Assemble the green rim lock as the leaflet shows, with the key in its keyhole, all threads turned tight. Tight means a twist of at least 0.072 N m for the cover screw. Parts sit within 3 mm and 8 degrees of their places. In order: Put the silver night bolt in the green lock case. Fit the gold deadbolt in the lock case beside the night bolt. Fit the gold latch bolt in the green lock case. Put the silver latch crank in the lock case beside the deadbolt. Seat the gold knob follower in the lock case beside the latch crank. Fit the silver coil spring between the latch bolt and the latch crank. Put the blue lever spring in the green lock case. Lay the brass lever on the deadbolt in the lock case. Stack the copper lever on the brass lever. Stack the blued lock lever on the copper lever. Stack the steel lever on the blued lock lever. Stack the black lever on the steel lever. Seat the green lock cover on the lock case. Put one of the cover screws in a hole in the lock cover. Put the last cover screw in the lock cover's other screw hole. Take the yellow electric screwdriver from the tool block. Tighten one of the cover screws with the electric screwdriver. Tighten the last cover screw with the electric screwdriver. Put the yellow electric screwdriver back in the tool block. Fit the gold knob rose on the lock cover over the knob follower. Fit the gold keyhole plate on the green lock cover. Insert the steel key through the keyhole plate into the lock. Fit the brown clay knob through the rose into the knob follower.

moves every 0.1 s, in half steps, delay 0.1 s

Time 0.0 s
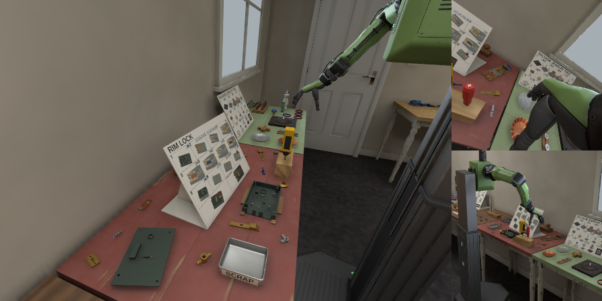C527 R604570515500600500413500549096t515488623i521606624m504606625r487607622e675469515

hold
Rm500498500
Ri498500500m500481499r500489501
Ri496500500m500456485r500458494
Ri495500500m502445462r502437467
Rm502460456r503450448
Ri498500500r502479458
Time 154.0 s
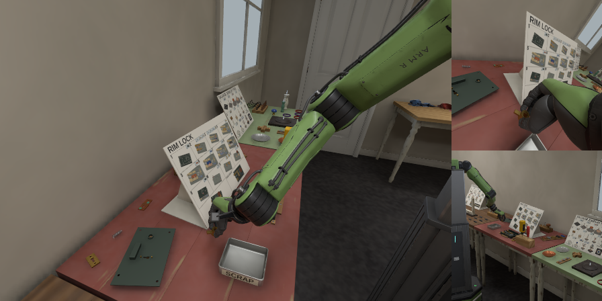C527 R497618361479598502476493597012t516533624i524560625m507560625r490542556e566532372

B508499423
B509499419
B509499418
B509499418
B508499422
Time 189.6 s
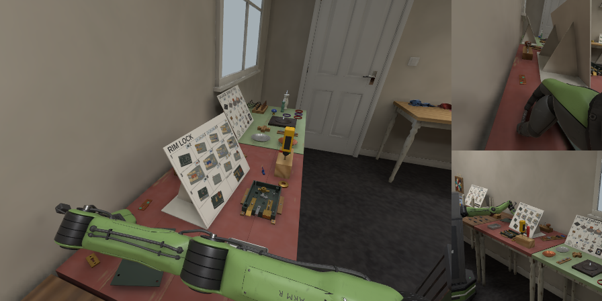C527 R419634365466590525560500580017t516523625i515567626m506543574r490540566e492600318

Rt499507500
Rt499506499i500495499m500500499
Rt500510497i501491497m500500497r500500497
Rt499511497i501491497
R500504500t499513497i501490498m500500497r500500497
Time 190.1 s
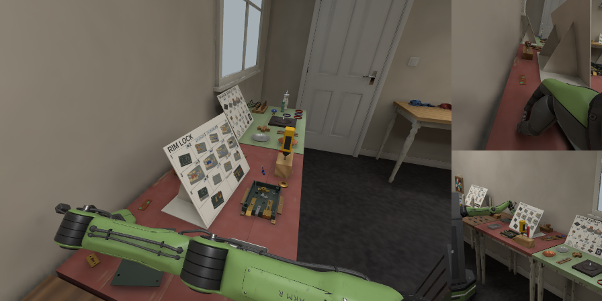C527 R419634365466590525560501580015t516524625i515564625m506543572r490540563e492600318

R500500500i501491498m500500497r500500497
R500494500m500500497
R500484500500498500500m500500497r500500497
R500476500t501509498i501493498m500500497r500501497
R502472501501500503500t501507499i501494499m500500497r500501498
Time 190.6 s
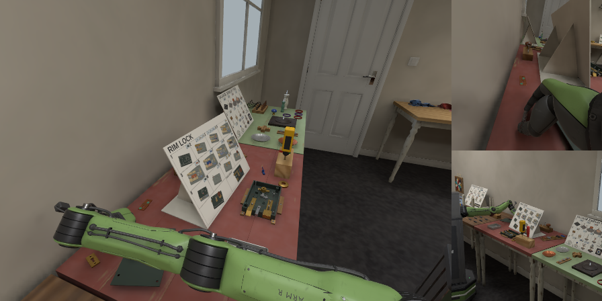C527 R419631365465591525559500581014t515525625i515566626m506544567r490541559e492600318

R500478500m500501499r500501500
hold
Rm500500501r500500501
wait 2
R501502498
R502502497
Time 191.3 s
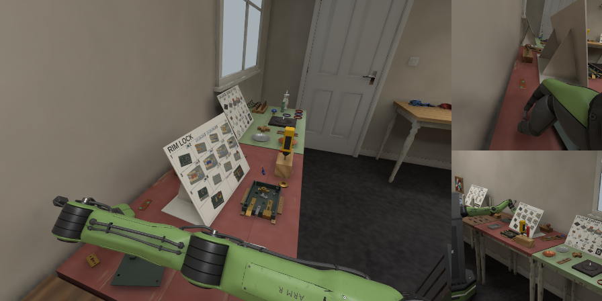C527 R419629365464590525559501581015t515525625i515566626m506544567r490541560e493599319

R503504495501500498500
R504506493501500498500
R502506492
R501506494500500500500
R501502498500500500500
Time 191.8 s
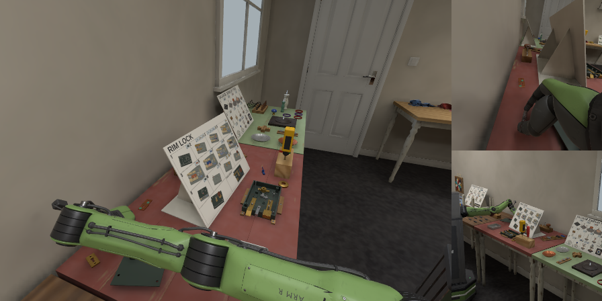C527 R419630363466590526560500580015t515525625i515566626m506544567r490541560e492600318

hold
hold
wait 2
R501496498
R501490498t502507499i500493498m500500501r500500501e500492500
R500482500e500484500
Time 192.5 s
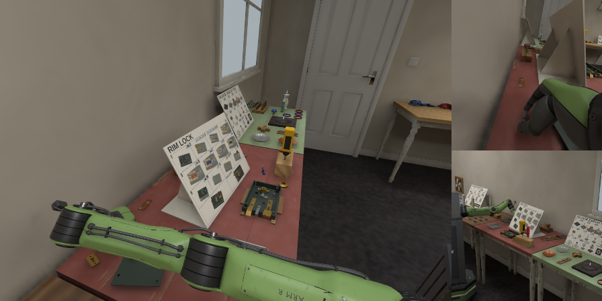C527 R419630363466590526560500580015t515525625i515566626m506544567r490541560e492599319

R502474501e500474500
R502468501e500468500
R501462498e500462500
R501454498e500458500
R501448498e501456503
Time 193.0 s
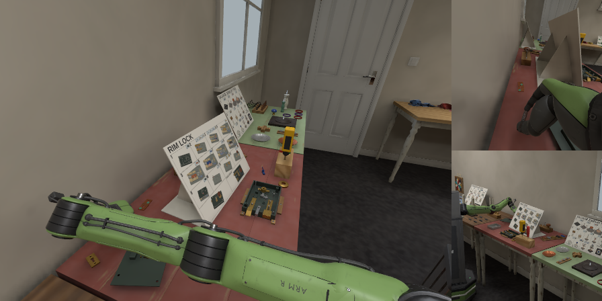C527 R419622363466590526560500580015t517525625i515566626m506544568r490541560e493591319

R500450500e501456503
R500454500t499507498e500456500
R500458500e500456500
R500456500e500456500
R500456500e500456500
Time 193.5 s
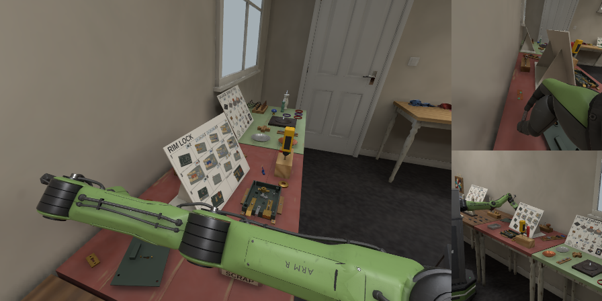C527 R419610363466590526560500580015t516525625i515566626m506544568r490541560e493580319

R500454500e500456500
R500454500e500456500
R500458500e500456500
R500456500e500456500
R501454498e500456500
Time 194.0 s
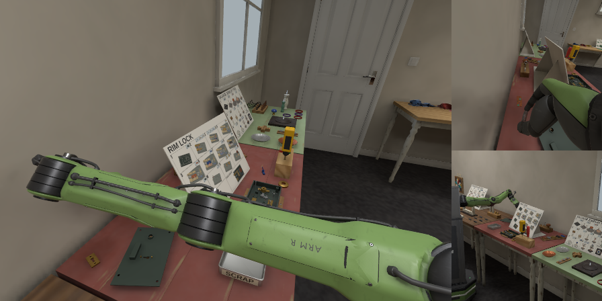C527 R419598364466590526560500580015t516525625i515566626m506544568r490541560e493568319

R501454498e500456500
R500456500e500458500
R500458500e500458500
R500458500e500458500
R500458500e500458500
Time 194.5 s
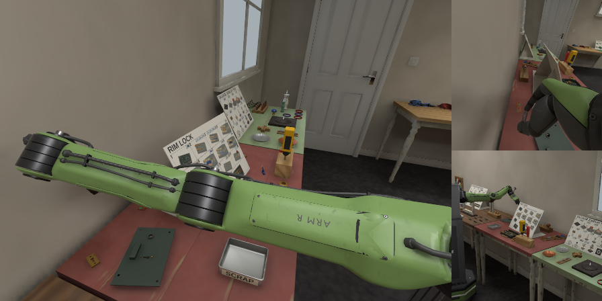C527 R419586363466590526560500580015t516525625i515566626m506544568r490541560e493557319

R500454500e500456500
R500454500e500456500
R500452500e500456500
R500456500e500456500
R501454498e500456500
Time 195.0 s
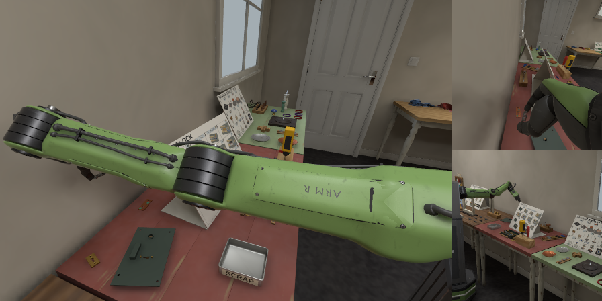C527 R419576364466590526560500580015t516525625i515566626m506544568r490541560e493546319

R501456498e500458500
R500458500e500458500
R500456500e500456500
R500454500e500456500
R501454498e500456500
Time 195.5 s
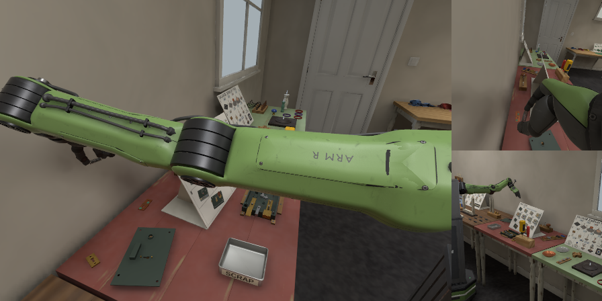C527 R419563363466590526560500580015t516525625i515566626m506544568r490541560e493534319

R500456500e500458500
R500458500e500458500
R500460500e500458500
R500458500e500458500
R501454498e500456500
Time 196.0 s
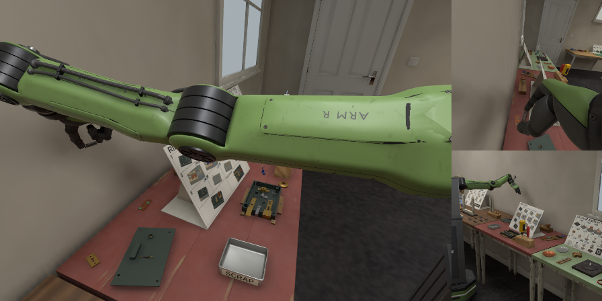C527 R419554364466590526560500580015t516525625i515566626m506544568r490541560e493523319

R501454498e500456500
R500456500e500456500
R500458500e500456500
R500460500e500456500
R500464500e499458497
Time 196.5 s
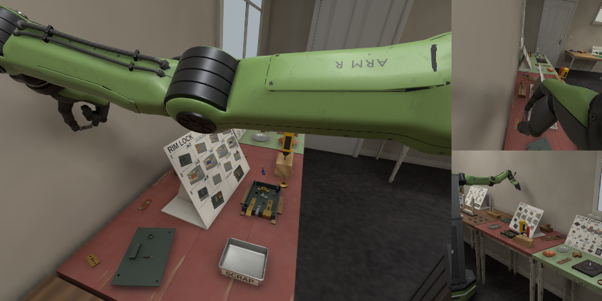C527 R419542363466590526560500580015t516525625i515566626m506544568r490541560e493512319

R501472498e499466497
R501478498e500476500
R501486498e500486500
R500492500e500492500
hold
